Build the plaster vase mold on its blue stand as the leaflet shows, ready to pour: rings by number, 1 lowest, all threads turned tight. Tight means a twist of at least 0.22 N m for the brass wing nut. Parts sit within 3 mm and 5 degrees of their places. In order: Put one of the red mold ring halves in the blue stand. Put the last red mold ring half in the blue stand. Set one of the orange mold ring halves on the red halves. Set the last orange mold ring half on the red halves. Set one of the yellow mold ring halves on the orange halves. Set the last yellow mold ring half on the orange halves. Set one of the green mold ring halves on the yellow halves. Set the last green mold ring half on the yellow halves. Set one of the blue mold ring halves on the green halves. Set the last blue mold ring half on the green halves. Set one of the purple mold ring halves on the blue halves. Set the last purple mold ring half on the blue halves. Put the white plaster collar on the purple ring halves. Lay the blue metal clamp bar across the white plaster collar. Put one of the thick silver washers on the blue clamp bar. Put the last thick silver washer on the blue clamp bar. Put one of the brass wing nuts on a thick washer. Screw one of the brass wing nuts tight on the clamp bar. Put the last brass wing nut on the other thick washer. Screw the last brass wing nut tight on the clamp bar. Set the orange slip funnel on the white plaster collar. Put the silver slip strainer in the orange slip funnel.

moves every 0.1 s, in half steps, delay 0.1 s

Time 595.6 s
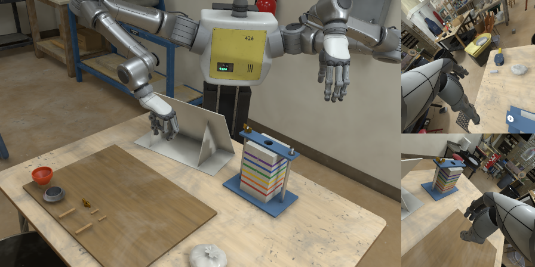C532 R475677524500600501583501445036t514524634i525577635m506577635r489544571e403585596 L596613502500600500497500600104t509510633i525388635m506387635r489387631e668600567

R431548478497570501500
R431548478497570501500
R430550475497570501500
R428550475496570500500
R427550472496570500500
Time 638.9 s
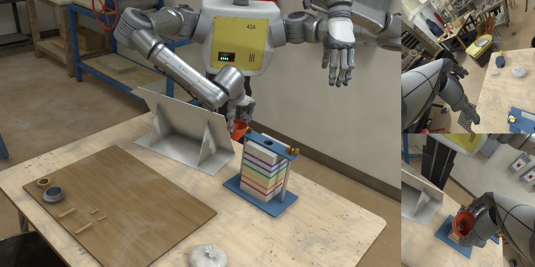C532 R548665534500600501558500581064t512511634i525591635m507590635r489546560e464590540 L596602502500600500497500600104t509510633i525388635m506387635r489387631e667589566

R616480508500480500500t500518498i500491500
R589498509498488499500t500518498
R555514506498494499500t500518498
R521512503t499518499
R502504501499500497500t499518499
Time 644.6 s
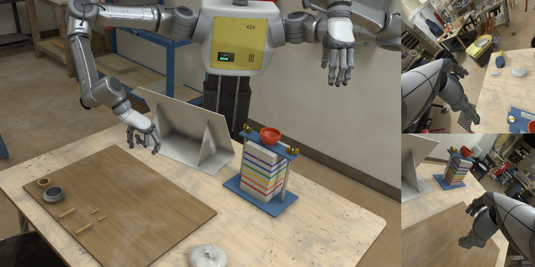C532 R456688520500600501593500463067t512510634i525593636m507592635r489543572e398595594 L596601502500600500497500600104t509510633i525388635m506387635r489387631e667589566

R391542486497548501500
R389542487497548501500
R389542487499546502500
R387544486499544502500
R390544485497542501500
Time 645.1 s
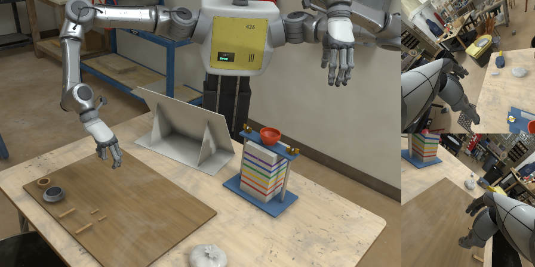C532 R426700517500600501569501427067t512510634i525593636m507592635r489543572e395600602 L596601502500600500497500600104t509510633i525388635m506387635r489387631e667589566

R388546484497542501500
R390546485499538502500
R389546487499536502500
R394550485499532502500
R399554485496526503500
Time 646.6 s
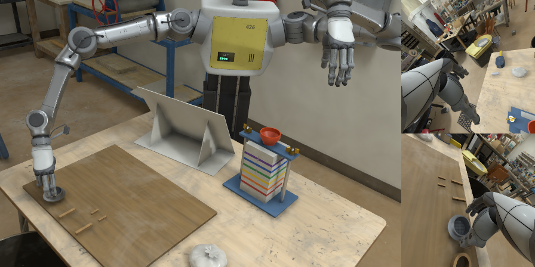C532 R381725511500600500528500404067t512509634i525593636m507592635r489543572e396624599 L596601502500600500497500600104t509510633i525388635m506387635r489387631e667589566

hold
hold
hold
R503510504
R503522504
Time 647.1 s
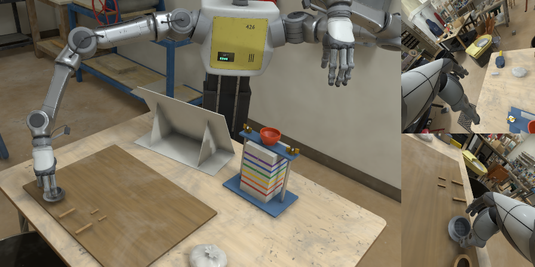C532 R382726510500600500528500404067t512509634i525593636m507592635r489543572e396624599 L596601502500600500497500600104t509510633i525388635m506387635r489387631e667589566

R503526504
R501518503
R501510503
hold
hold
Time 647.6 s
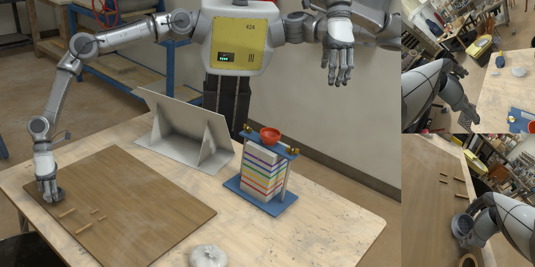C532 R382731510500600500528500404067t512509634i525593636m507592635r489543572e397629598 L596601502500600500497500600104t509510633i525388635m506387635r489387631e667589566

Rt500502500i500499500m500498500
Rt501505500i500496500m500495500
Rm500495500
Rt501505500i500496500m500495500
Rt501504500i500495500m500495500
Rt500499500m500499500
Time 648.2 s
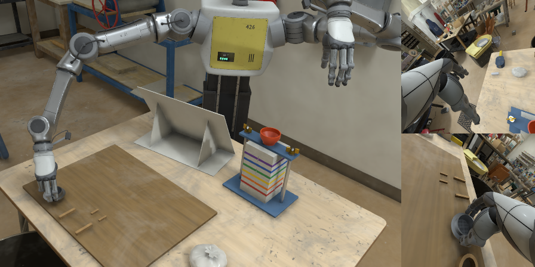C532 R382731510500600500528500404057t513514634i525587636m507588636r489543572e397629599 L596601502500600500497500600104t509510633i525388635m506387635r489387631e667589566

Ri500495500
Ri500495500
Ri500495500
Rt500503500i500499500m500498500
Rt501510499i500496499m500495499r500500498
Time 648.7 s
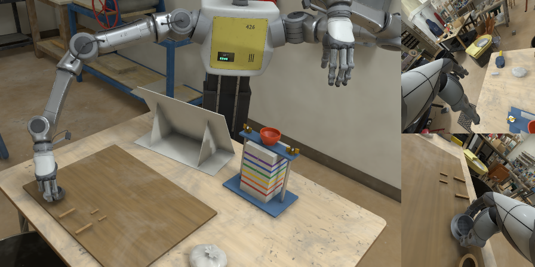C532 R382731510500600500528500404056t512512634i525582636m507587636r489543572e397629599 L596601502500600500497500600104t509510633i525388635m506387635r489387631e667589566

Rt501517498i500493498m500492498r500500497
Rt501518498i499491499m500491498r500500497
Rt501518498i499490499m500490498r500500497
Rt501518498r500500497
Rt501518498r500500497
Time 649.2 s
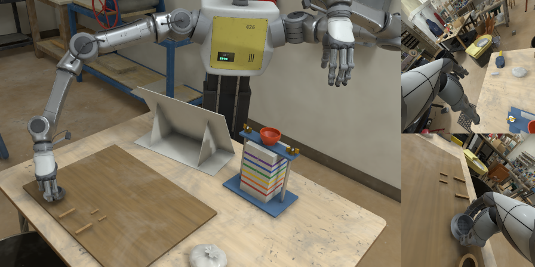C532 R382731511500600500528500404054t513514634i526582636m507586636r489543567e397629599 L596601502500600500497500600104t509510633i525388635m506387635r489387631e667589566

Rt501518498i499490498r500500497
Rt501518498r500501497
Rt501518498r500501497
Rt501518497r500501497
R501496503t501518497r500501498
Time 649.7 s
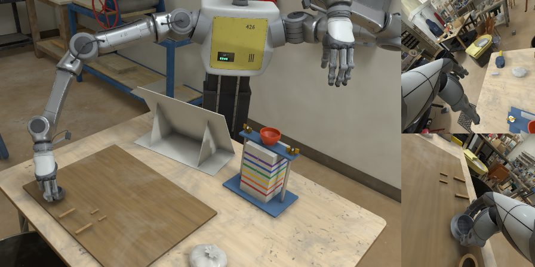C532 R382731510500600500528500404054t513514634i526582636m507586636r489544562e397629599 L596601502500600500497500600104t509510633i525388635m506387635r489387631e667589566

Rt501518498r500501498
Rt501518498r500501499
Rt501519498r500502499
Rt501519498
R507480503500498500500t501519498e499484493
R515452505500496500500t501519498e493454501
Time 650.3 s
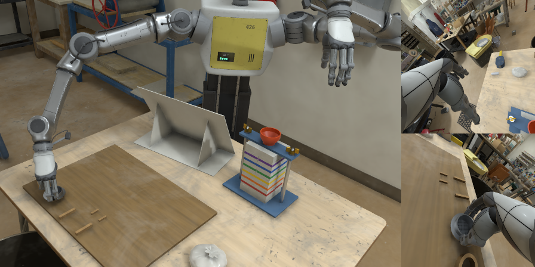C532 R382730511500600500529500404054t513514634i526582636m507586636r489547560e397627599 L596601502500600500497500600104t509510633i525388635m506387635r489387631e668589566

R540432508500492500500t501519498
R577434515500482500500t501519498
R605442517500474500500t501519497
R618452516501468498500t501519497
R621456516501464498500t501519497
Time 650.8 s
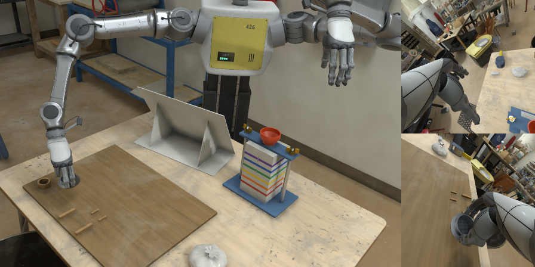C532 R402715513499600500545500411054t513515634i526583636m507586636r489547560e394611602 L596601502500600500497500600104t509510633i525388635m506387635r489387631e668589566

R620458517501462498500t501518497
R622458518501460498500t501518498
R622456518501456498500t501518498
R620456517501454498500t501518498
R618458516501452498500t501519498
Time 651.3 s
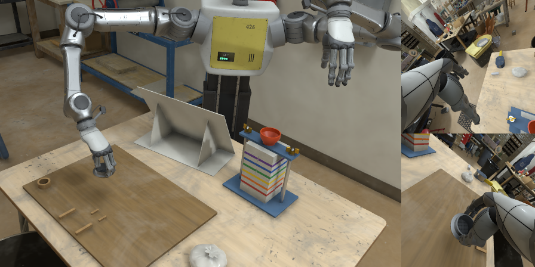C532 R433705517499600499574500433054t513515634i526583636m507586636r489547560e396602599 L596601502500600500497500600104t509510633i525388635m506387635r489387631e667589566

R618458516503452499500t501519498
R616458517503452499500t501518498
R616458517503450499500t501518497
R616460517501448498500t501518497
R617460516501448498500t501519497
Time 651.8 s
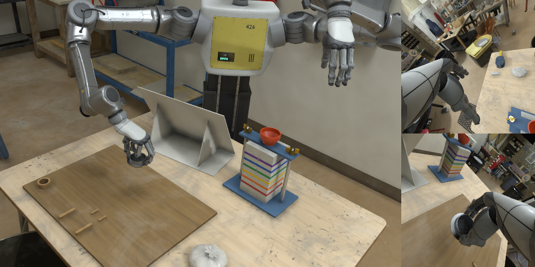C532 R463694521500600499596500471054t513515634i526583636m507586636r489547560e401597588 L596601502500600500497500600104t509510633i525388635m506387635r489387631e667589566

R617460516503448499500t501518498e547490425
R617458516503448499500t501518498e552486423
R616458517500450500500t501518498
R616460517500450500500t501519498
R614460517500450500500t501519498
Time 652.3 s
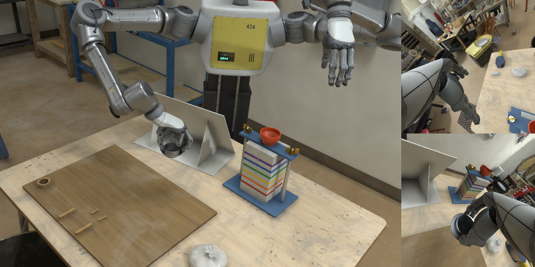C532 R493684525500600499599500517054t513515634i526583636m507586636r489547560e414594569 L596601502500600500497500600104t509510633i525388635m506387635r489387631e667589566

R614458517501452498500t501518498
R616458517503452499500t501518497
R616458517502454501500t501518497
R618458518500454500500t501519497
R618458518500456500500t501518498
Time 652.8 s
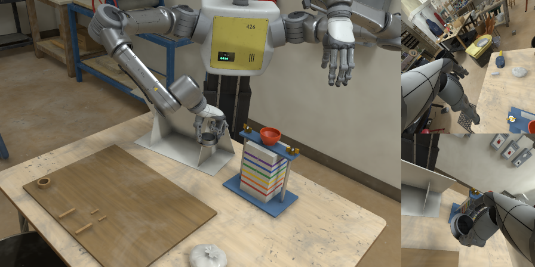C532 R523674529500600500582500557054t513515634i526583636m507586636r489547560e436591551 L596602502500600500497500600104t509510633i525388635m506387635r489387631e667589566

R618458518501458498500t501518498e615490444
R618458518501462498500t501518498
R618458518498466499500t501519498
R616460517498468499500t501519498
R616462517498470499500t501518498
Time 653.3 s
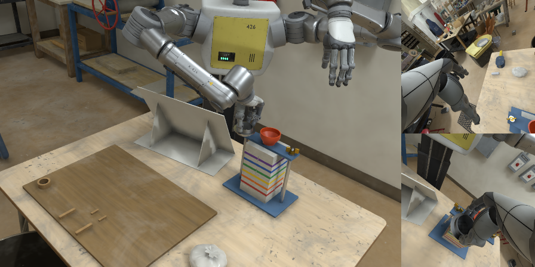C532 R554663533500600500558500582054t513515634i526583636m507586636r489547560e467588539 L596602502500600500497500600104t509510633i525388635m506387635r489387631e668589566

R601478517500478500500t501518497
R575500514498486499500t501519497
R540512508499494497500t501519497
R514508504t501518498
Rt501518498
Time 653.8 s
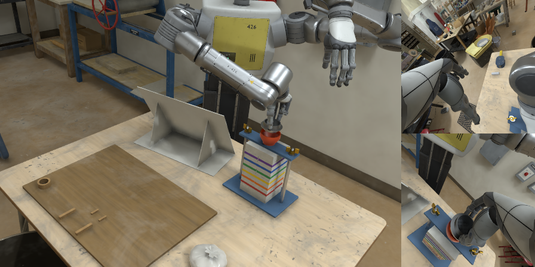C532 R572663535500600500548500588054t513515634i526583636m507586636r489547560e485590537 L597602502500600500497500600104t509510633i525388635m506387635r489387631e667589566

Rt501518498
Rt501519498
Rt501519498
Rt501519497
R495500502t501518497
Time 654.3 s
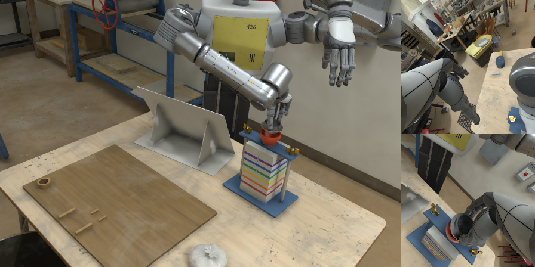C532 R572663535500600500548500588054t513515634i526583636m507586636r489547560e485590537 L597602502500600500497500600104t509510633i525388635m506387635r489387631e668589566

Rt501518497
Rt501518498
R496498503t501518498
Rt501518498
R498500504t501519498
R500512504499500502500t501519498
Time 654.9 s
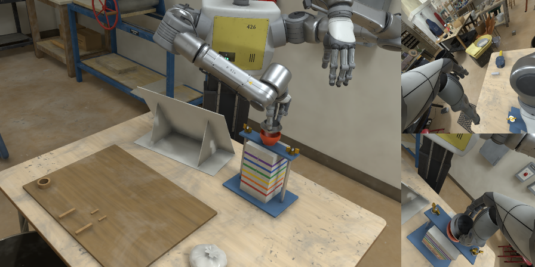C532 R571663535501600500548500588054t513515634i526583636m507586636r489547560e485590537 L597601502500600500497500600104t509510633i525388635m506387635r489387631e668589566

R499524506t501519498
R500528504t501518497
R498524504t501518497
R496514503t501519497
Rt501518498
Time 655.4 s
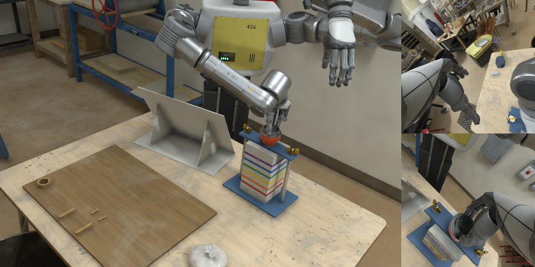C532 R572669536500600500548500588054t513515634i526583636m507586636r489547560e486594536 L597602502500600500497500600104t509510633i525388635m506387635r489387631e667589566

Rt501519498
Rt501519498
Rt501514498i499493499m500493498
Rt500505500i500498500m500498500
R499498502t500499500i500501500m500501500
hold
Rt500499500i500501500m500501500
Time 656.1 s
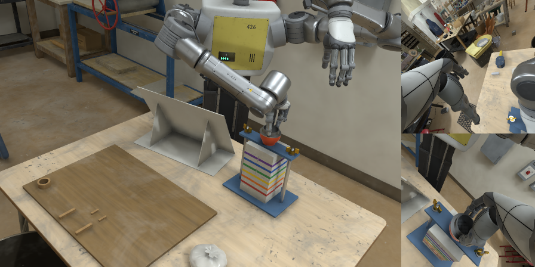C532 R572669536500600500548500588055t513514634i527583636m507587636r489547560e486594536 L596602502500600500497500600104t509510633i525388635m506387635r489387631e667589566

R496498503t500499500i500501500m500501500
Rt500497500i500504500m500503500
Rt499495500i500508500m500506500r500498503
Rt499496500m500504500r500497507
Rt500499500i499504500r500497507
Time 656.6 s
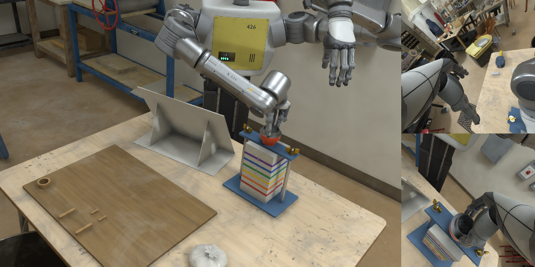C532 R572669536500600500548500588065t512510634i526590636m507592636r489546562e486594536 L596601502500600500497500600104t509510633i525388635m506387635r489387631e668589566

R496480505r500499506
R491448509r500500504
R476426528r500500503
R451424556
R432436578
